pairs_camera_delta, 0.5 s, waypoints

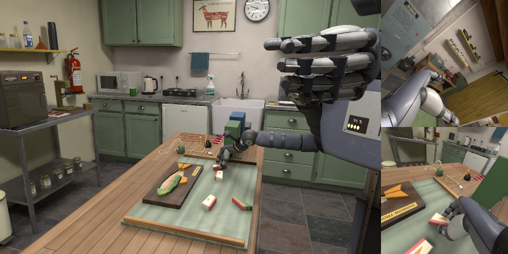R 141 188 1261, -41 90 15, -27 -28 92, 8, tips 15 31 124, 15 66 125, 6 43 72, -10 40 64, -21 39 57. L 105 -91 299, -99 -3 13, 13 -36 92, 96, tips 15 12 123, 21 -106 124, 4 -106 125, -13 -107 122, -28 -104 102. Base. Camera 1358, 1 -97 -26

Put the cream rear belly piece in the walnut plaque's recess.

R: position x=-11 y=-35 z=-13 rotation rx=+0.1 ry=-2.3 rz=-0.6 grip=-8 thumb thumb_x=+1 thumb_y=+11 thumb_z=-3 index index_x=+1 index_y=-9 index_z=-3 middle middle_x=+0 middle_y=+0 middle_z=-6 ring ring_x=+0 ring_y=+0 ring_z=-5 little little_x=+0 little_y=+1 little_z=-4 | L: position x=+0 y=+0 z=+0 | base forward=+0 left=+0 turn_left=+0.0
